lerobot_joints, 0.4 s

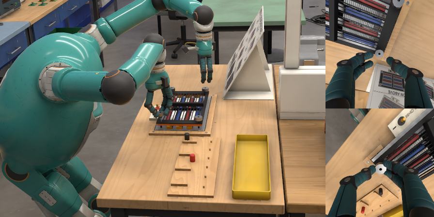R joints 114 77 -62 130 -73 93 -145, 389 -168 69, 2 2 -100, 69 72 3, 15, tips 0 -16 145, 12 15 146, -12 16 147. L joints 140 54 -96 89 -65 85 161, 538 94 95, -1 1 -100, -19 98 1, 29, tips 0 24 146, 12 -22 147, -12 -23 146. Torso joints 365. Base. Camera 575 -1830 779, -10 92 -39, 100 8 -6
{"right_j1.pos": 113.6, "right_j2.pos": 76.8, "right_j3.pos": -62.1, "right_j4.pos": 130.2, "right_j5.pos": -73.1, "right_j6.pos": 93.4, "right_j7.pos": -145.1, "right_grip.pos": 12, "right_thumb_x.pos": 0.0, "right_thumb_y.pos": -16.4, "right_thumb_z.pos": 144.9, "right_index_x.pos": 11.5, "right_index_y.pos": 14.9, "right_index_z.pos": 146.0, "right_middle_x.pos": -11.5, "right_middle_y.pos": 15.7, "right_middle_z.pos": 147.0, "left_j1.pos": 139.5, "left_j2.pos": 54.5, "left_j3.pos": -96.5, "left_j4.pos": 88.8, "left_j5.pos": -64.7, "left_j6.pos": 85.0, "left_j7.pos": 161.1, "left_grip.pos": 23, "left_thumb_x.pos": 0.0, "left_thumb_y.pos": 23.9, "left_thumb_z.pos": 145.7, "left_index_x.pos": 11.5, "left_index_y.pos": -22.4, "left_index_z.pos": 146.7, "left_middle_x.pos": -11.5, "left_middle_y.pos": -22.6, "left_middle_z.pos": 146.4, "t1.pos": 364.5, "forward.pos": 0.0, "left.pos": 0.0, "turn_left.pos": 0.0}

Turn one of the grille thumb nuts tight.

{"right_j1.pos": 112.0, "right_j2.pos": 76.7, "right_j3.pos": -62.6, "right_j4.pos": 131.1, "right_j5.pos": -75.1, "right_j6.pos": 92.3, "right_j7.pos": -144.7, "right_grip.pos": 0, "right_thumb_x.pos": 0.0, "right_thumb_y.pos": 1.9, "right_thumb_z.pos": 136.7, "right_index_x.pos": 11.5, "right_index_y.pos": 2.0, "right_index_z.pos": 141.0, "right_middle_x.pos": -11.5, "right_middle_y.pos": 0.8, "right_middle_z.pos": 140.9, "left_j1.pos": 139.5, "left_j2.pos": 54.5, "left_j3.pos": -96.5, "left_j4.pos": 88.8, "left_j5.pos": -64.7, "left_j6.pos": 85.0, "left_j7.pos": 161.1, "left_grip.pos": 23, "left_thumb_x.pos": 0.0, "left_thumb_y.pos": 23.7, "left_thumb_z.pos": 144.9, "left_index_x.pos": 11.5, "left_index_y.pos": -22.5, "left_index_z.pos": 146.6, "left_middle_x.pos": -11.5, "left_middle_y.pos": -22.7, "left_middle_z.pos": 146.3, "t1.pos": 364.5, "forward.pos": 0.1, "left.pos": 0.0, "turn_left.pos": 0.0}
